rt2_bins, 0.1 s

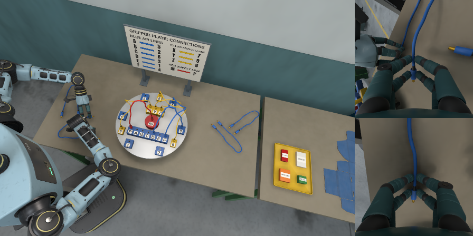R 276 146 794, -1 0 -100, 61 79 0, 3, tips 18 -7 131, 19 12 131, -19 12 130, -19 -11 130. L 319 258 842, -35 -57 -75, 5 78 -62, 2, tips 18 8 132, 19 -10 131, -19 -12 130, -19 11 130. Base. Camera 390 -414 1939, 30 29 -91, 80 -60 7

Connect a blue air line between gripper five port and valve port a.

0 128 128 133 128 128 128 255 128 128 128 128 128 128 128 128 128 128 128 128 132 127 136 143 130 133 255 128 128 128 128 128 128 128 128 128 128 128 128 128 128 128
